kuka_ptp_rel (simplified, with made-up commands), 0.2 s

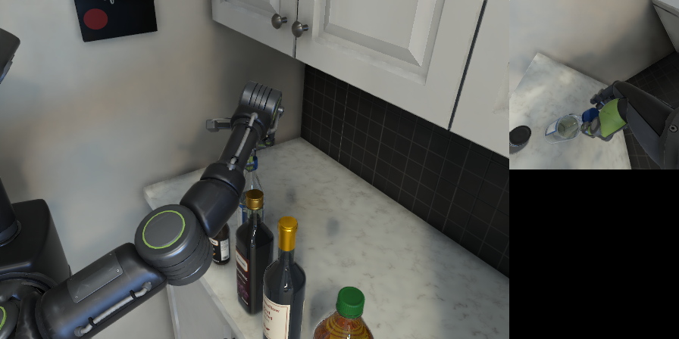R joints 108 -2 100 48 -68 -75 -22, 508 200 236, 0 0 -100, 24 97 0, 42, tips 16 21 113, 25 79 114, 6 80 115, -12 46 63, -26 44 58. Torso joints 787. Camera 281 -575 737, 25 80 -55, 95 -30 0

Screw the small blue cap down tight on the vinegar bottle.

PTP_REL {A1 -0.17, A2 -0.01, A3 0.20, A4 -0.41, A5 0.28, A6 -0.31, A7 -0.96}
GRIP(35.2)
SET_thumb({thumb_x 0.3, thumb_y 5.5, thumb_z 0.0})
SET_index({index_x -0.1, index_y -3.1, index_z 0.0})
SET_middle({middle_x 1.0, middle_y -6.1, middle_z -1.0})
